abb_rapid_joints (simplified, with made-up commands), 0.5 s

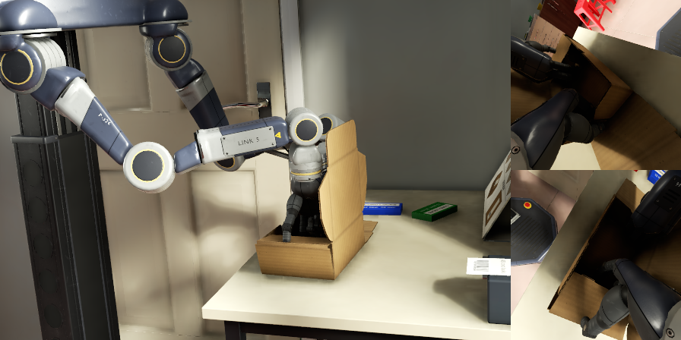R joints -19 50 -24 49 22 -96 -54, 501 16 60, 0 -56 -83, -4 83 -56, 78, tips 14 -2 120, 23 91 126, 7 92 125, -10 40 67, -22 39 60. L joints 47 30 -52 78 51 -81 -90, 502 217 22, 26 15 -95, -5 99 14, 0, tips 17 -40 124, 21 -55 127, 3 -51 123, -10 -41 65, -22 -39 60. Torso joints 588. Base. Camera 1125 -1115 498, -52 83 -21, 85 51 -7
T_ROB_R: MoveAbsJ [-19.3,50.2,-23.7,49.0,21.6,-95.8,-54.3], v10, fine, tool0;
T_ROB_R: g_MoveTo 78.2;
T_ROB_R: Set_thumb [13.6,-1.6,120.4];
T_ROB_R: Set_index [23.4,91.3,125.7];
T_ROB_R: Set_middle [6.6,92.0,125.3];
T_ROB_R: Set_ring [-10.3,39.6,66.5];
T_ROB_R: Set_little [-21.6,39.0,59.8];
T_ROB_L: MoveAbsJ [47.3,30.2,-51.6,78.3,51.1,-81.4,-90.0], v10, fine, tool0;
T_ROB_L: g_MoveTo 0.0;
T_ROB_L: Set_thumb [17.3,-40.0,124.1];
T_ROB_L: Set_index [21.3,-55.4,127.1];
T_ROB_L: Set_middle [2.6,-51.0,122.6];
T_ROB_L: Set_ring [-10.2,-41.4,65.3];
T_ROB_L: Set_little [-21.7,-39.2,59.5];
Set_torso [587.7];
Set_base [0.0,0.0,0.0];

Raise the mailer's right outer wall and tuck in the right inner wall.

T_ROB_R: MoveAbsJ [-24.4,55.0,-29.6,36.5,15.1,-96.8,-52.5], v100, fine, tool0;
T_ROB_R: g_MoveTo 82.5;
T_ROB_R: Set_thumb [7.6,-5.7,120.9];
T_ROB_R: Set_index [23.3,91.0,125.8];
T_ROB_R: Set_middle [6.6,92.6,125.2];
T_ROB_R: Set_ring [-9.5,40.2,65.1];
T_ROB_R: Set_little [-21.0,39.0,59.0];
T_ROB_L: MoveAbsJ [47.0,30.2,-51.5,75.5,51.3,-80.1,-91.1], v30, fine, tool0;
T_ROB_L: g_MoveTo 0.2;
T_ROB_L: Set_thumb [17.7,-58.0,116.6];
T_ROB_L: Set_index [21.8,-57.9,127.8];
T_ROB_L: Set_middle [4.3,-42.4,118.6];
T_ROB_L: Set_ring [-9.8,-39.9,66.6];
T_ROB_L: Set_little [-21.1,-39.2,60.4];
Set_torso [586.4];
Set_base [0.0,0.1,0.0];
